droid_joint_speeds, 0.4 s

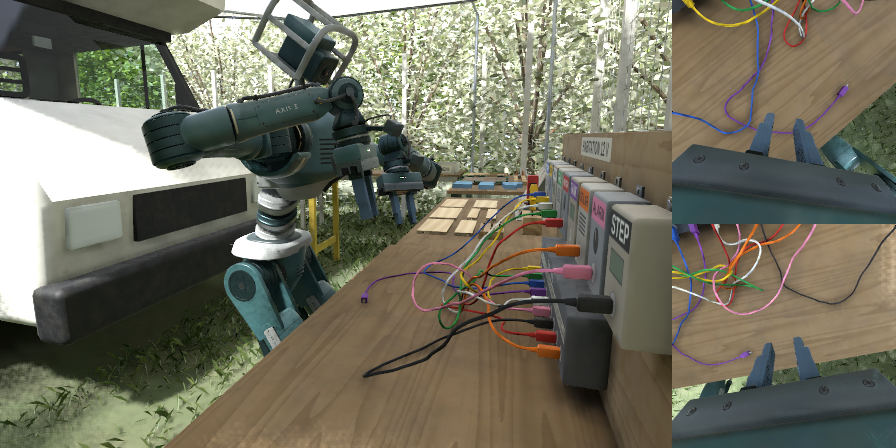R joints 99 96 -82 132 93 -92 36, 327 -382 238, 22 0 -98, -1 -100 -1, 28. L joints 66 19 -73 129 58 -95 48, 327 -32 162, 24 -32 -92, -79 -61 0, 28. Torso joints 395. Base. Camera 550 -1180 368, -33 93 -18, 94 34 -2

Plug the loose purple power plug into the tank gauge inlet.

[-0.02, 0.02, -0.02, 0.01, -0.01, 0.02, -0.01, 0.75, -0.06, -0.54, -0.34, -0.39, -0.27, 0.32, -0.23, 0.75, -0.002, 0.000, 0.000, 0.000]
